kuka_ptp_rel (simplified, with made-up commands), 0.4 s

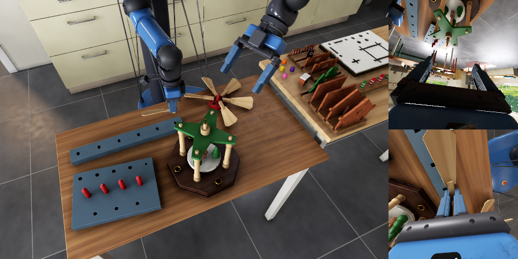R joints 23 -11 105 -2 -94 -77, 343 -335 807, -2 -3 -100, -81 59 -1, 11. L joints -35 57 39 38 -74 -63, 592 -310 1075, -6 -69 -72, 100 -9 0, 94. Torso joints 743. Base. Camera 836 -761 1512, -41 45 -79, 75 66 -1

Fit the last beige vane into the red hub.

R: PTP_REL {A1 -17.38, A2 2.23, A3 -4.25, A4 -0.02, A5 1.90, A6 -0.96}
R: GRIP(0.0)
L: PTP_REL {A1 0.01, A2 -0.02, A3 0.05, A4 0.01, A5 -0.02, A6 0.01}
